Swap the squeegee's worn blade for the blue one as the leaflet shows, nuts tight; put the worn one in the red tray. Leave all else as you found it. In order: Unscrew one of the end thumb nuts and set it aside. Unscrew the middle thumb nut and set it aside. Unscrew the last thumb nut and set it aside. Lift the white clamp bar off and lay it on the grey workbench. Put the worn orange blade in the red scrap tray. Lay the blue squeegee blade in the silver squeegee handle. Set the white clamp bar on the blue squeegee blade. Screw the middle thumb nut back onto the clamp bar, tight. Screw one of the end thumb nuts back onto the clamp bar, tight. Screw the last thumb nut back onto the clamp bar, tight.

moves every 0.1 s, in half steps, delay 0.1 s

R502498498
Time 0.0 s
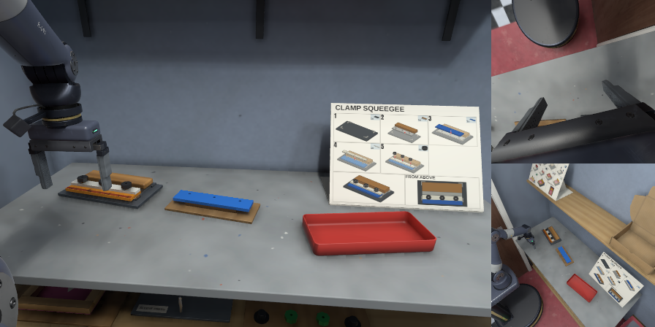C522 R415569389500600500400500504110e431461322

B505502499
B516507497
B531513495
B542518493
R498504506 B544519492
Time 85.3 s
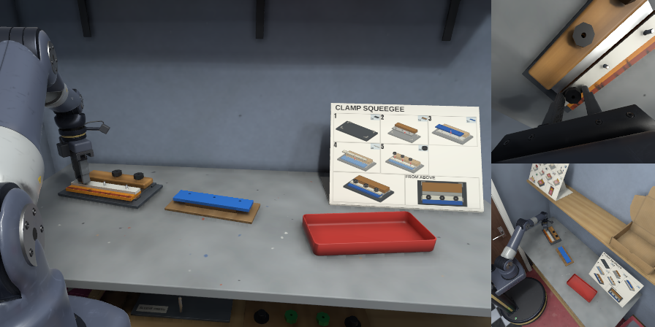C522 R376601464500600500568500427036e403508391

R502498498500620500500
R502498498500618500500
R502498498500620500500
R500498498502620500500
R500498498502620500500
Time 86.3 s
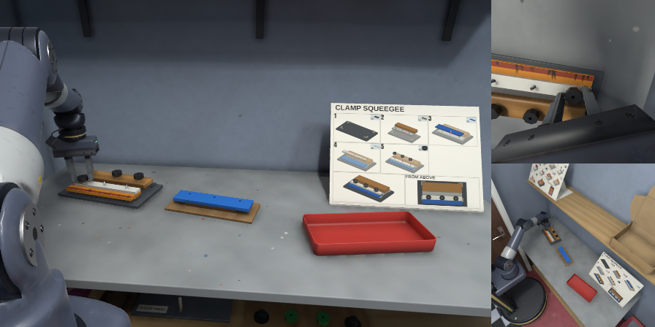C522 R376601464500600500400500492036e402508391

R502498498500620500500
R502498498502620500500
R502498498502620500500
R500498498500618500500
R500498498500622500500
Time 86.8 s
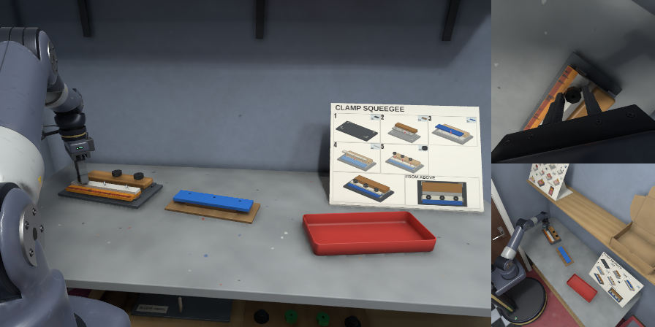C522 R376601464500600500448500585036e403508391

R502498498502622500500
R502498498502620500500
R502498498500616500500
R500498498500592500500
R500498498500558500489
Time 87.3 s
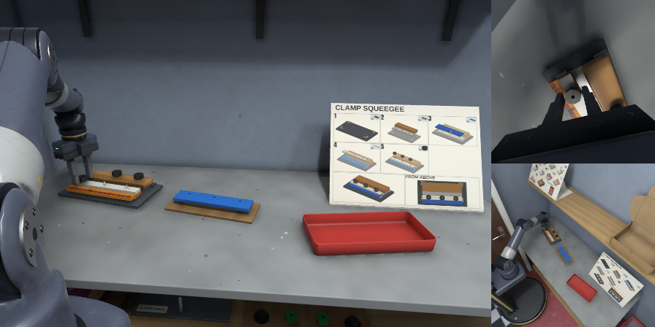C522 R376601464500600499554501584036e403508392

R502498498502528500500
R502498498
hold
R502498496500496500500
R502498496500458500496
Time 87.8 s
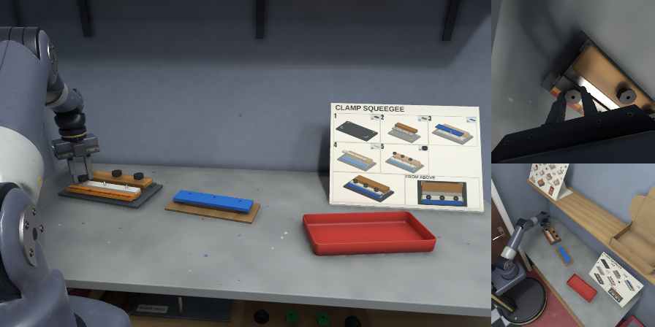C522 R376601464500600500575500566029e403508391

R502498498500412500500
R502498498498388500500
R502498498498382500500
R502498498500382500500
R502498498500382500500
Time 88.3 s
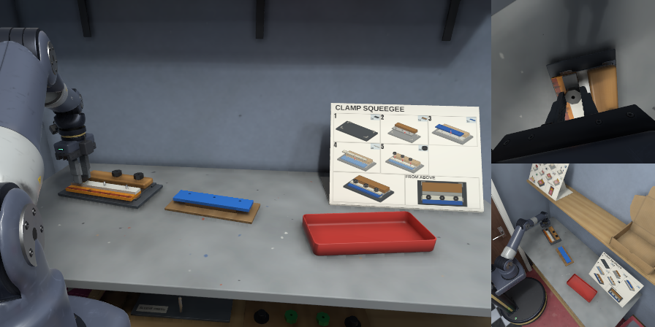C522 R376601464500600499508500600029e402508391

R502498498500380500500
R502498500500380500500
R502498500498380500500
R502498500498382500500
R502498498500382500500
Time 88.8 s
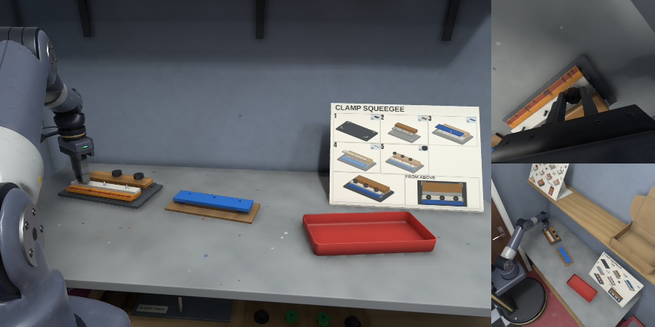C522 R376601464500600500414500551029e402508391

R502498498500380500500
R502498498500380500500
R502498498500378500500
R502498498500380500500
R502498498498380500500
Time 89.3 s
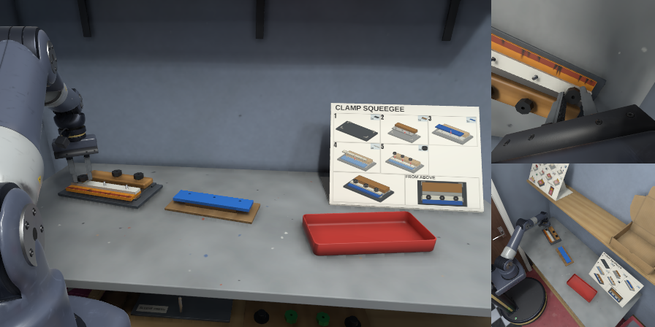C522 R376601464500600500416501445029e402508391

R502498498498380500500
R500498498500378500500
R500498498500380500500
R500498498500378500500
R500498498500378502500
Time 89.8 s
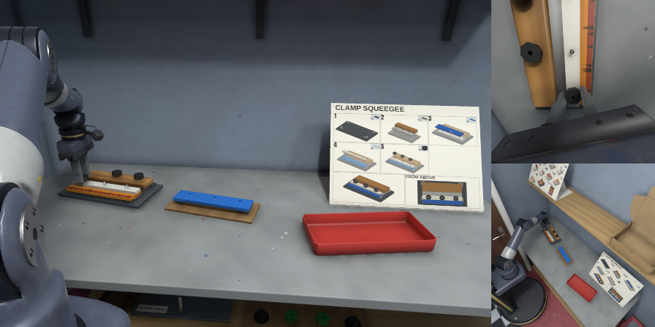C522 R376601464500600500512500401029e402508391

R500498498498382502500
R500498496500380500500
R502498496500384500500
R502498498500408500500
R502498498500442500500
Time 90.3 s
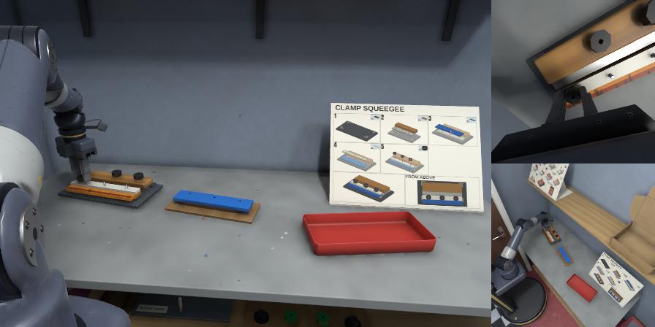C522 R376601464500600500594500467029e403508391

R502498498500470500500
hold
hold
R502498498500500500510
R502498498500500500507
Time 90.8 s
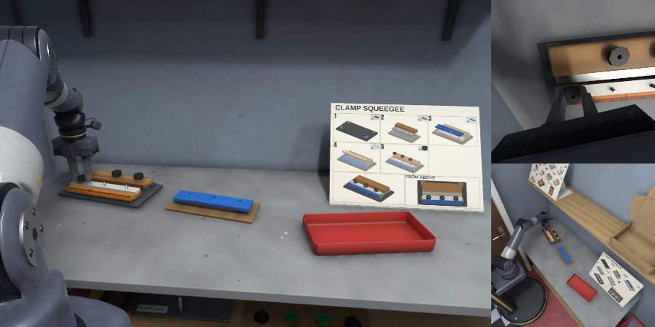C522 R376601464500600500600500494029e403508391

hold
hold
R502498498500504500500
R502498498500540500500
R502498498500586500500
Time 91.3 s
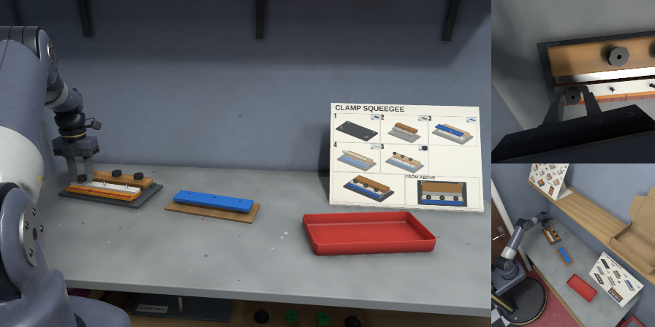C522 R376601464500600500600500493036e403508391

R500496498500612500500
R500498498500620500500
R502498498500620500500
R502498498502620500500
R502498498502620500500
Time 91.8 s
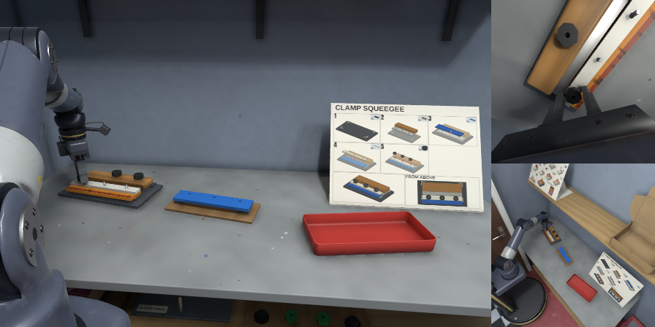C522 R376601464500600500550500413036e403508391

R502498498500620500500
R502498498500618500500
R502498498500620500500
R500498498500618500500
R502498498500618500500
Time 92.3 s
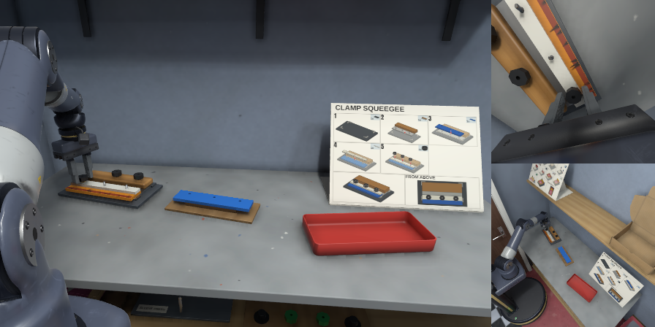C522 R376601464500600500444500417036e402508391

R502498496502620500500
R502498498502622500500
R500496498500620500500
R502498498500618500500
R502498498502618500500
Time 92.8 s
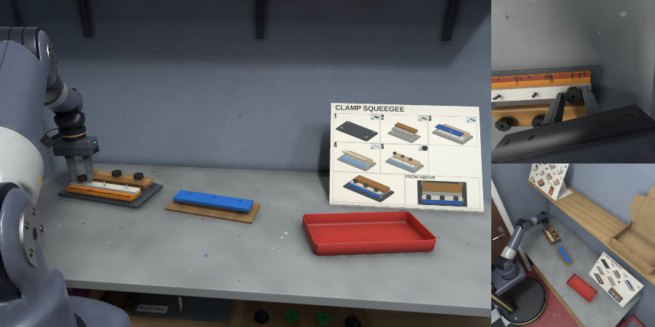C522 R376601464500600500401501514036e402508391

R502498498502620500500
R502498498500620500500
R502498498500618500500
R502498498502620500500
R500498498502620500500
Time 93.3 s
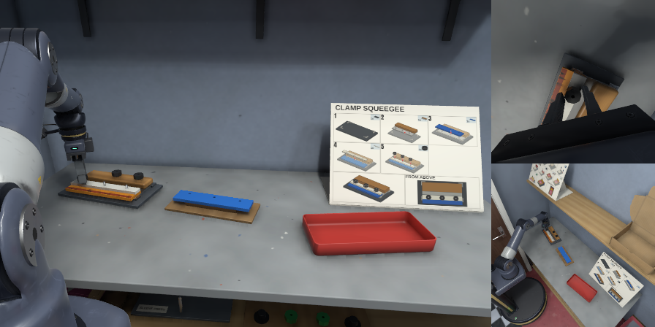C522 R376601464501600499469501595036e402508392

R500498498502620500500
R502498498500618500500
R502498498500594500500
R502498498502558500489
R500498498502528500500
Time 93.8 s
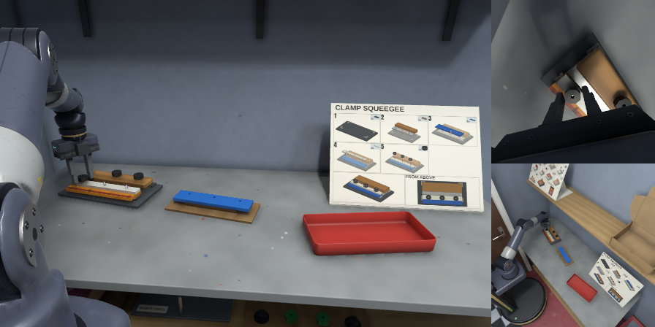C522 R376601464500600499566500575036e403508392

hold
hold
R502496498500496500500
R502496498500460500500
R502496498500414500500
